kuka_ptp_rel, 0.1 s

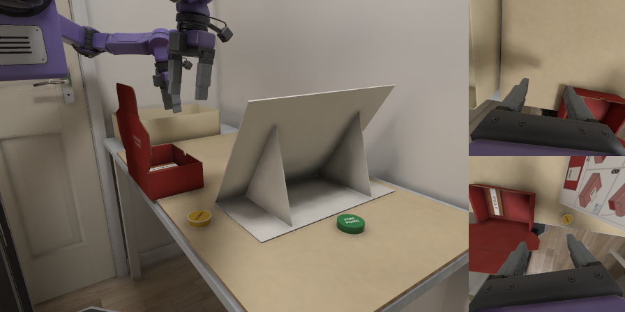R joints 82 67 99 132 57 117 7, 348 -207 1037, -15 2 -99, 32 -94 -7, 76. L joints 66 54 100 117 36 104 31, 451 181 942, 9 1 -100, 2 -100 0, 70. Torso joints 827. Base. Camera 84 -839 1112, 49 81 -31, 85 -52 -2

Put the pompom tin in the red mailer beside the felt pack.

R: PTP_REL {A1 2.09, A2 3.69, A3 -0.48, A4 -1.33, A5 -0.38, A6 1.78, A7 -8.44}
